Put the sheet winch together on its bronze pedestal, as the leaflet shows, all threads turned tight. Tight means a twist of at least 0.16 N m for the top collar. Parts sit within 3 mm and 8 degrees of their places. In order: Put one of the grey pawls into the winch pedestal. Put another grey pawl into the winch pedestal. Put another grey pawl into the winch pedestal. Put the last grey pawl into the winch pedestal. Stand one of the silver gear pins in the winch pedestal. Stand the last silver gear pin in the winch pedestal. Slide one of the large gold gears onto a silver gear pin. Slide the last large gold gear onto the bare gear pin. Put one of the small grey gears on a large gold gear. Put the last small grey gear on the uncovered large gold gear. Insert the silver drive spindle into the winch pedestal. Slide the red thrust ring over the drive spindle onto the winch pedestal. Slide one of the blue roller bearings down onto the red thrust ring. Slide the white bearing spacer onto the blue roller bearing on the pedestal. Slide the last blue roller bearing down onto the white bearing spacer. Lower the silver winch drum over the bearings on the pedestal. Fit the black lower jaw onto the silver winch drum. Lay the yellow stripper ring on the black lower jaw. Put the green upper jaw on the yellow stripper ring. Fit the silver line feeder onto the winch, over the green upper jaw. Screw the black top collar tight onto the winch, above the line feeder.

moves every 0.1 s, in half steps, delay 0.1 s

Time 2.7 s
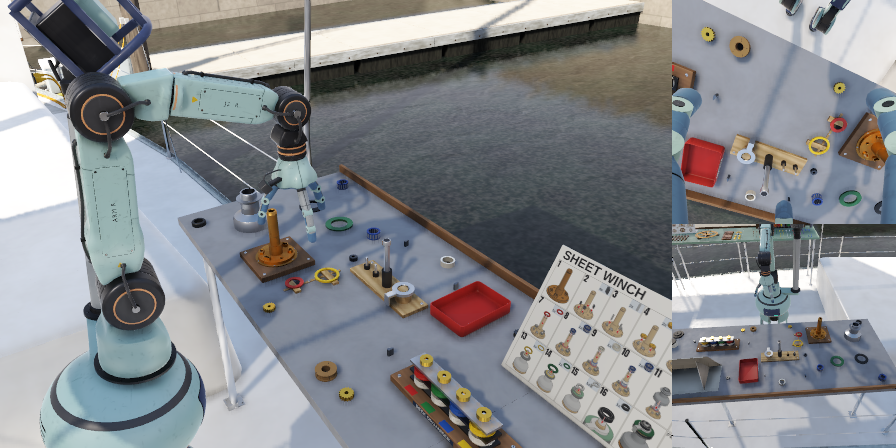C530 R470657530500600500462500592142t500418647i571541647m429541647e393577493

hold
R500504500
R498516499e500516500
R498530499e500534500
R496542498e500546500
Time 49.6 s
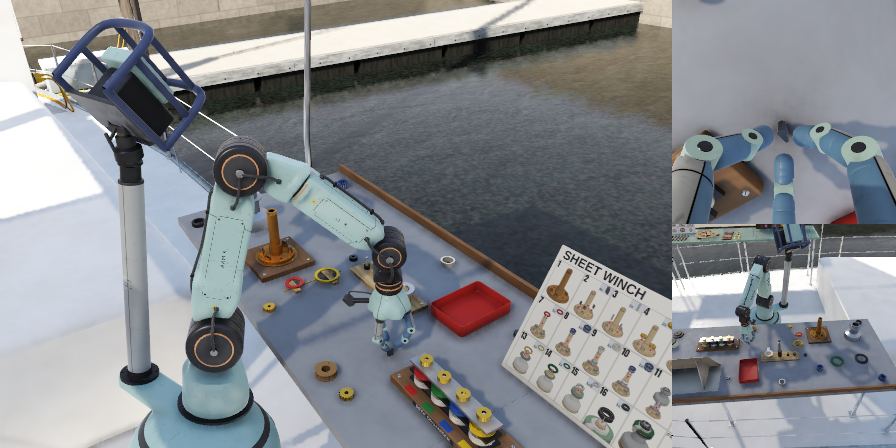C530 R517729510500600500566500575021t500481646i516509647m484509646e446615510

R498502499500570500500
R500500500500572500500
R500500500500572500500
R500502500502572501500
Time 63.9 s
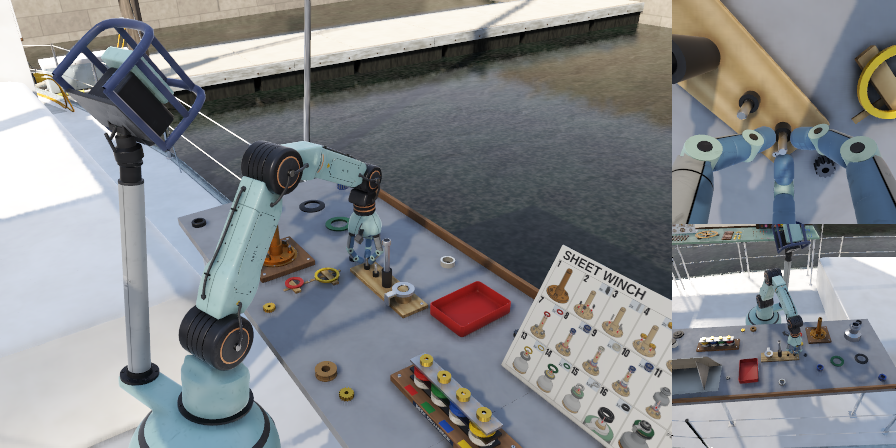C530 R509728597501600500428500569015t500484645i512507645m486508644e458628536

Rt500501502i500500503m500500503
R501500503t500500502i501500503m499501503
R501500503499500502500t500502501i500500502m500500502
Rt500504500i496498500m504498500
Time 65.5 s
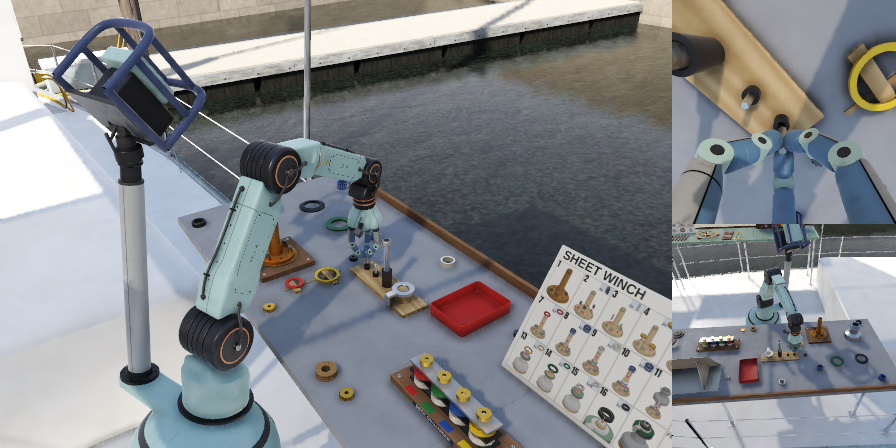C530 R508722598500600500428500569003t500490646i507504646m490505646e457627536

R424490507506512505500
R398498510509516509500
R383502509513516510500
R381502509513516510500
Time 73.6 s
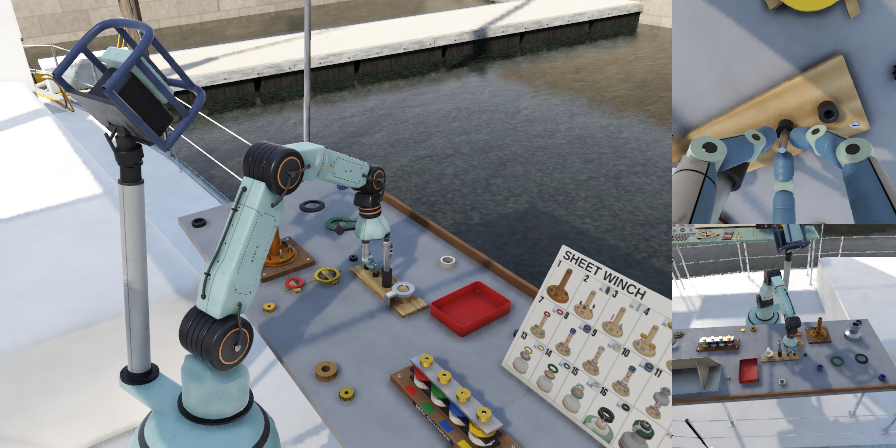C530 R515727589506599489551506586014t500484647i512507647m487507646e458628536

Rt500505500i495497500m504498500
Rt500506500i495497500m504498500
Rt500505500i495497500m504497500
Rt500503498i496498497m504498498
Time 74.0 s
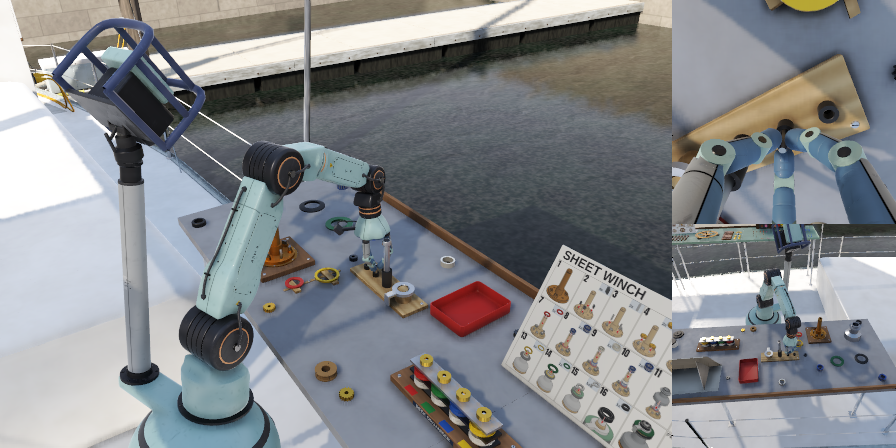C530 R515727589506599489551506586006t500489647i509505647m490506647e458628536

Rt500505496i492495494m508495495
Rt500506496i491495494m509495494
Ri492495495
hold
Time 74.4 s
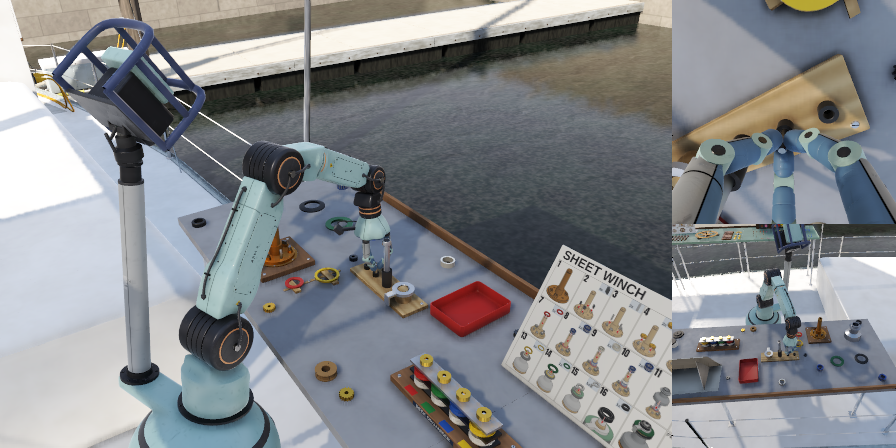C530 R515727589506599489551506586003t500490647i507504646m491505646e458628536

Rm507496496
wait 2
R499480502
R496460503
R482460514
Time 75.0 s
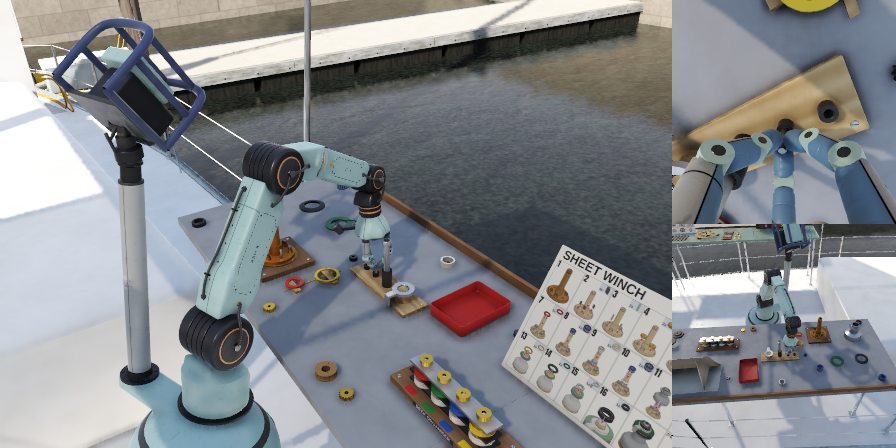C530 R515727588506599489551506586004t500490647i507504646m491505646e458628535

R465472528
R442482548501500503500
R423486566501502503500
R411490573
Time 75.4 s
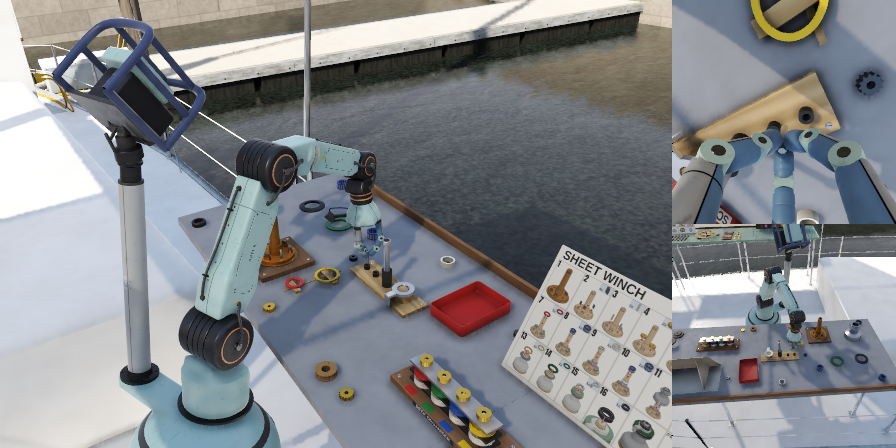C530 R507719595506599490551506586004t500490647i507504646m491505646e455626535

R407492576
R407492576499500502500
R408494574497502501500
R407498571496502500500
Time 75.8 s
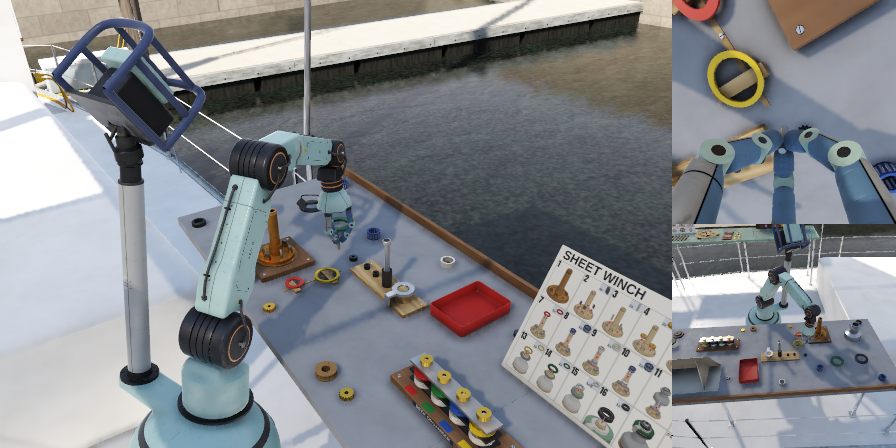C530 R490717609505599489551506586004t500490647i507504646m491505646e450628542

R404500574494500499500
R402502573492500498500
R401504566490502498500
R397508551490500498500
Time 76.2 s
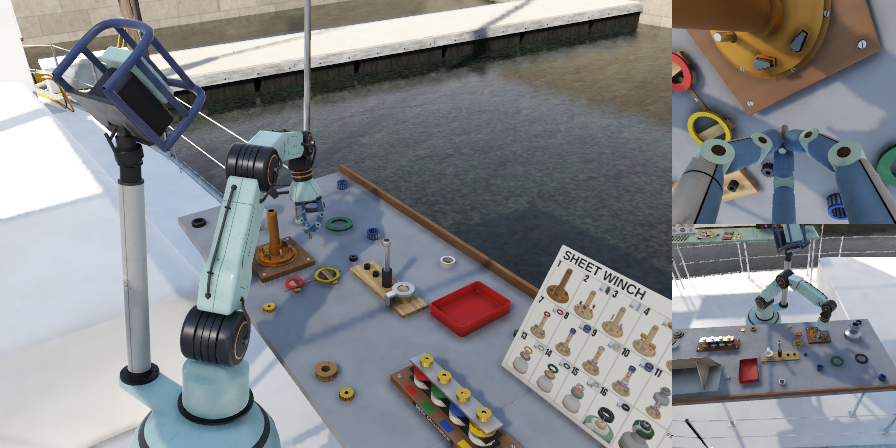C530 R466717628507598484552510585004t500490647i507504646m491505646e444635554

R390510537491500496500
R398514510494498495500
R414516486498498495500
R443512476502498496500
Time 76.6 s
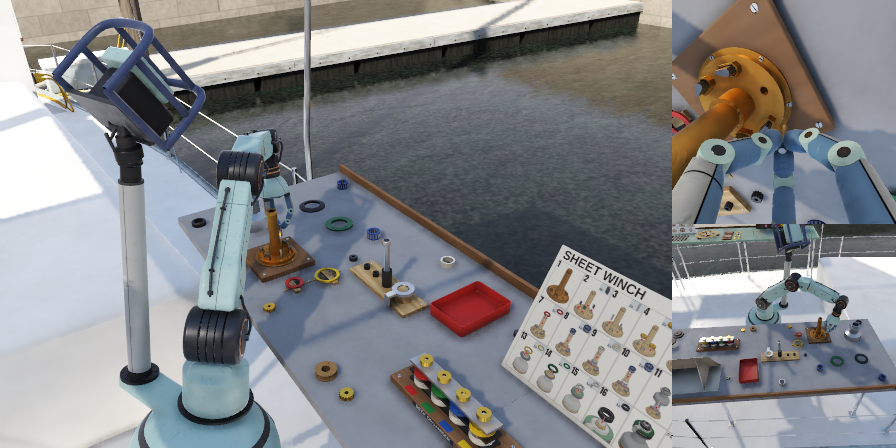C530 R446718635510597477553514584004t500490647i507504646m491505646e434642564

R465508475
R484504486
hold
hold
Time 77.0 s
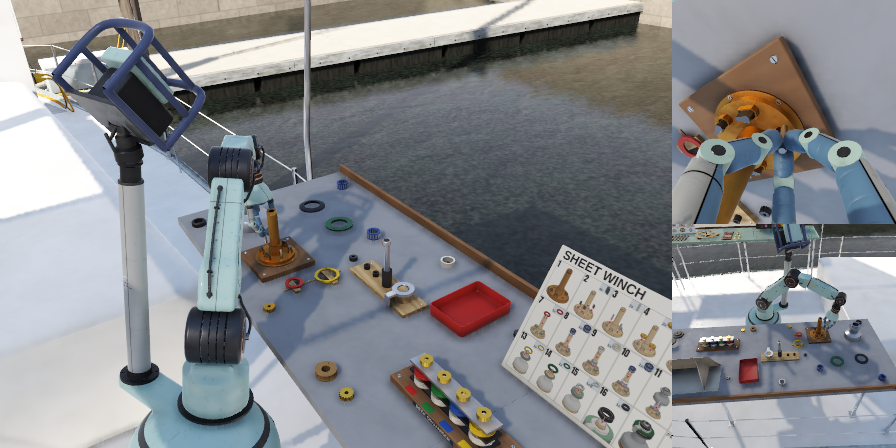C530 R435721631512597478552513585004t500490647i507504646m491505646e431638560

hold
hold
hold
hold
R508504493
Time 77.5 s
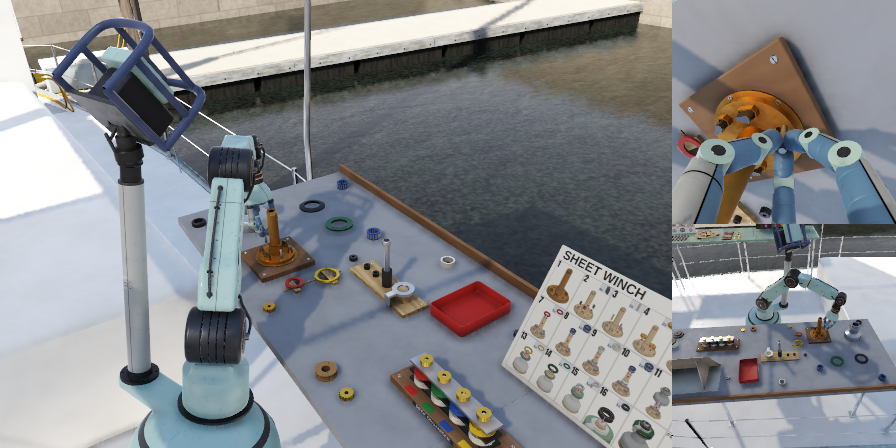C530 R435721631512597478552513585004t500490647i507504646m491505646e431638560

R515506487503500499500
R513506491
R506504496500502500500
R504506500
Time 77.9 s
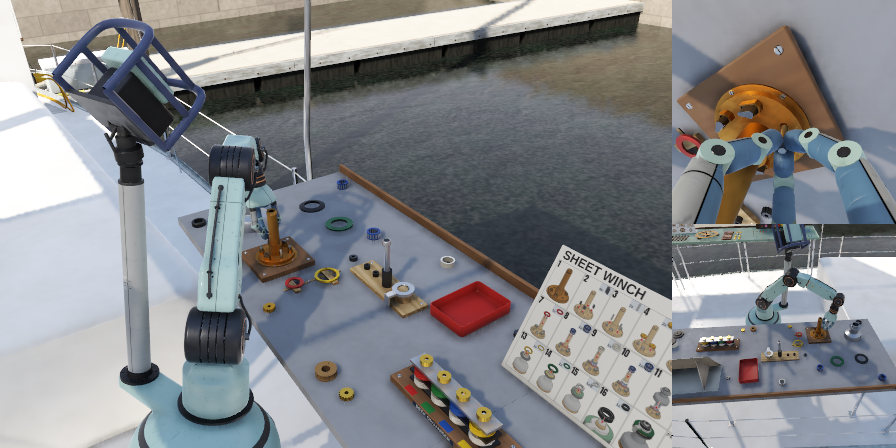C530 R437722629512597479552512585004t500490647i507504646m491505646e432636558

R504506500
R504506497
R504504497
R504504500
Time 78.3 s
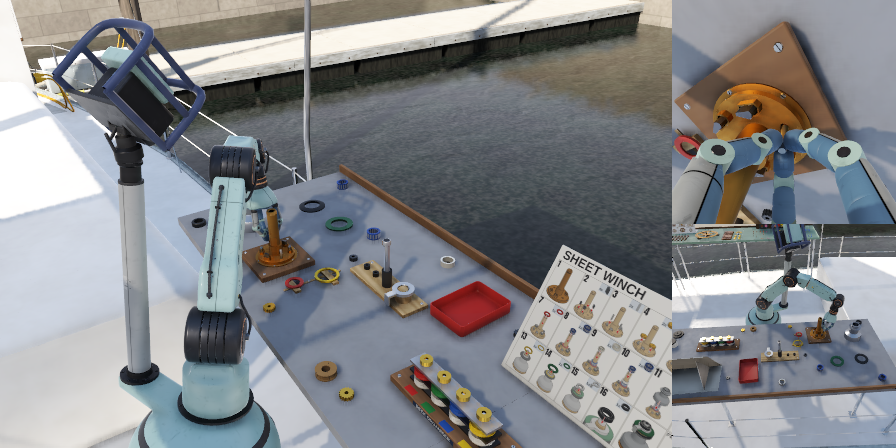C530 R438723629512597478553512584004t500490647i507504646m491505646e432637559

R504504500
R500506500i493496496m508496495
R498506499
R499506497
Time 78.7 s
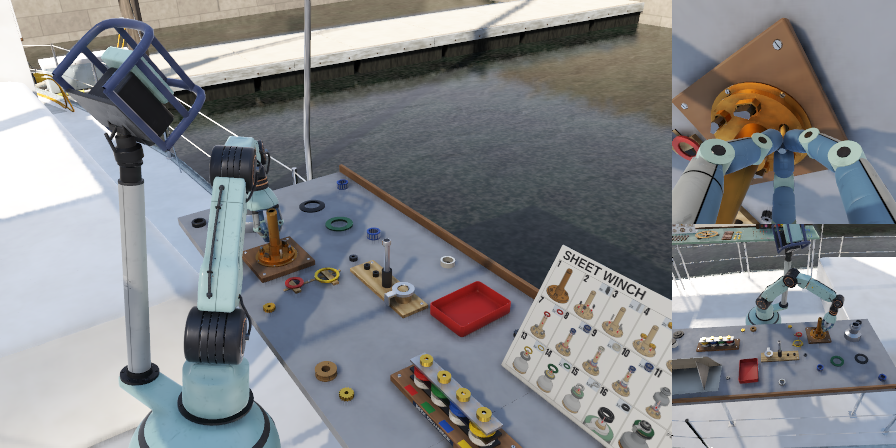C530 R438724629512597478553512584003t500490647i507504646m491505646e433637559

R502504496
R503504495
R502506496
R501504498
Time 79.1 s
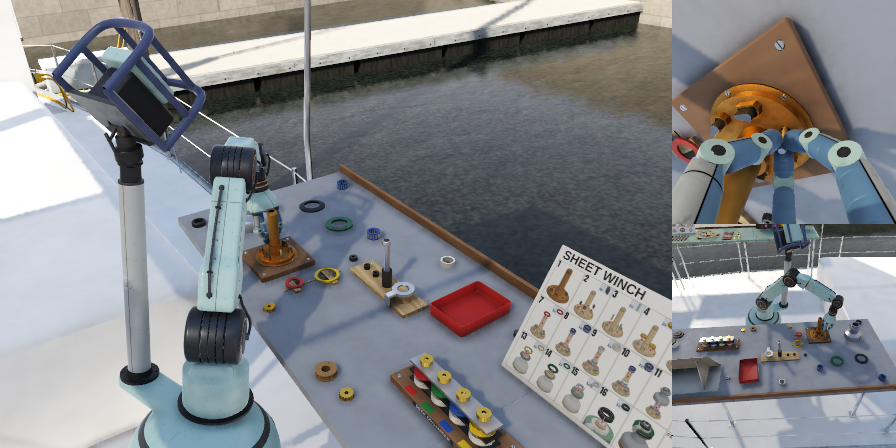C530 R439725628512597478553512584004t500490647i508504646m491505646e433637558

hold
hold
Rt500503498i497498498m504498498
Rt500500499i499500500m501500500
Rt500498500i502501500m498501500
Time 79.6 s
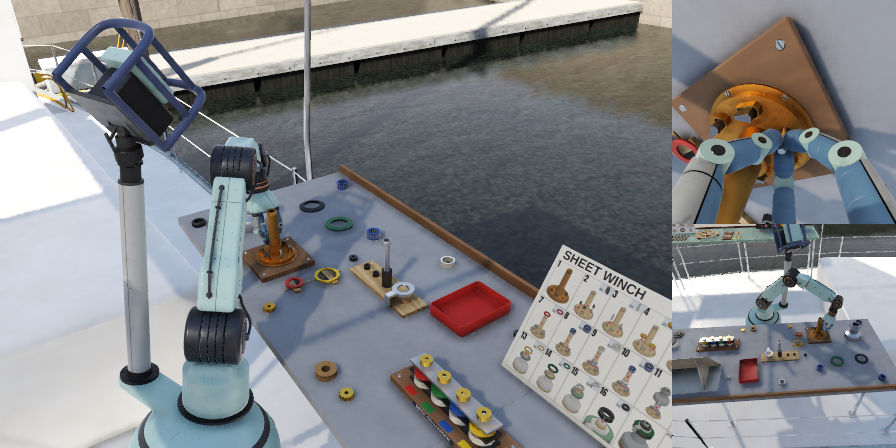C530 R439726628512597478553512584004t500490646i508504646m491505646e433636558

Rt500496500i504502500m496502500
Rt500496500i504502500
Ri504503500
Ri503502500
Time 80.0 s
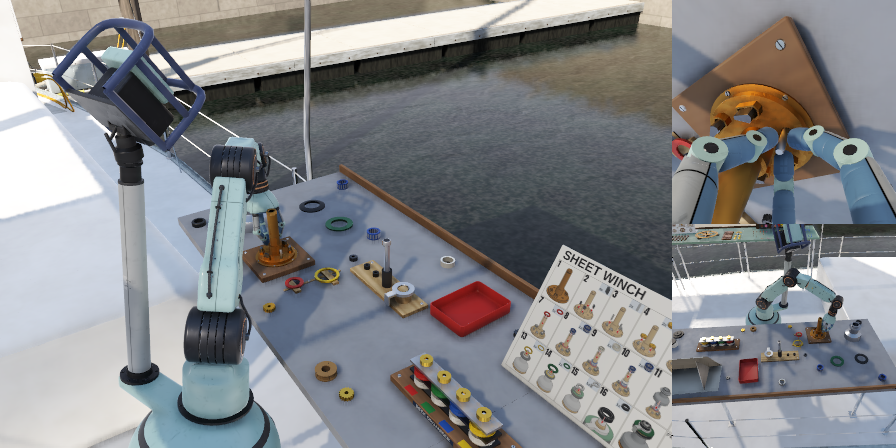C530 R439726628512597478553512584012t500485646i511506646m487507646e433637558

hold
hold
Rm499501500
hold
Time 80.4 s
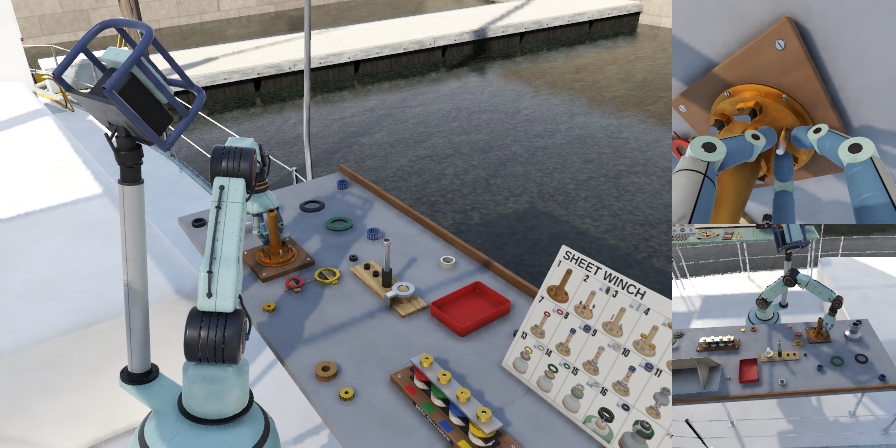C530 R439726628512597478553512584015t500484646i514508646m487508646e433637558

hold
hold
hold
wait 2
R493482510t500487500i511506500m490506500
